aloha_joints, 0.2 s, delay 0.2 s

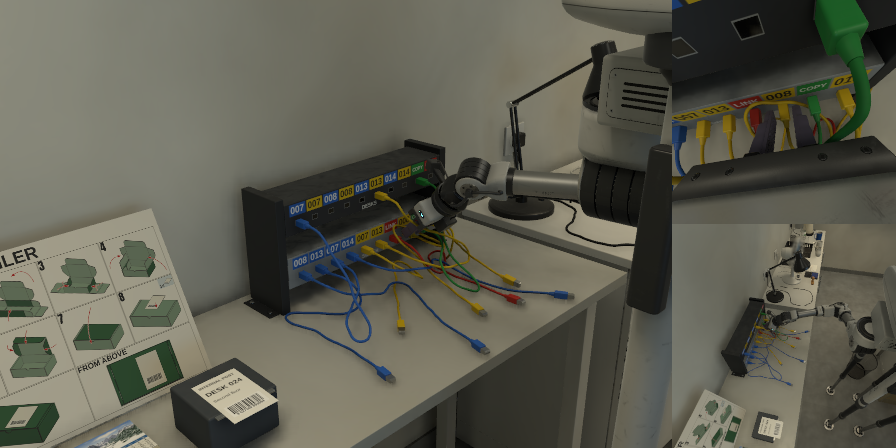R joints 83 71 -98 107 -136 48 -145, 816 -208 849, 72 -1 -69, 0 -100 1, 24. Torso joints 665. Camera -182 848 1457, 71 -60 -38, -65 -76 -3
[1.449, 1.237, -1.702, 1.870, -2.368, 0.846, -2.527, 0.22, 0.665]

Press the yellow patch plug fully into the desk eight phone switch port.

[1.520, 1.303, -1.669, 1.993, -2.305, 0.907, -2.501, 0.22, 0.665]
